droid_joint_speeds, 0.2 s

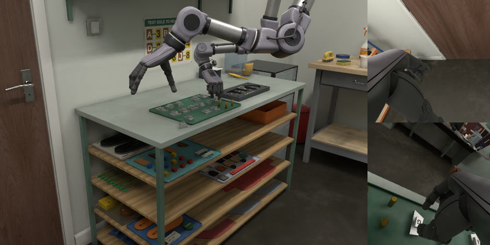R joints 1 2 85 33 -105 -119, 310 -208 924, 0 -1 -100, -53 85 0, 14, tips 15 26 124, 22 67 126, 5 44 74, -11 40 65, -27 37 60. L joints 22 22 85 23 -70 -2, 593 425 1133, 0 0 -100, -100 0 0, 96, tips 15 12 123, 26 -105 124, 5 -106 125, -16 -106 122, -40 -102 103. Torso joints 727. Base. Camera 559 1398 1389, -5 -94 -35, -100 5 1

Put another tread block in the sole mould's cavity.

[0.13, -0.10, -0.33, -0.10, 0.17, -0.15, 0.85, 0.000, 0.000, 0.000, 0.000, 0.000, 0.000, 0.000, 0.000, 0.000, 0.000, 0.000, 0.000, 0.000, 0.000, 0.000, 0.00, 0.00, 0.00, 0.00, 0.00, 0.00, 0.00, 0.000, 0.000, 0.000, 0.000, 0.000, 0.000, 0.000, 0.000, 0.000, 0.000, 0.000, 0.000, 0.000, 0.000, 0.000, 0.000, 0.000, 0.000, 0.00]
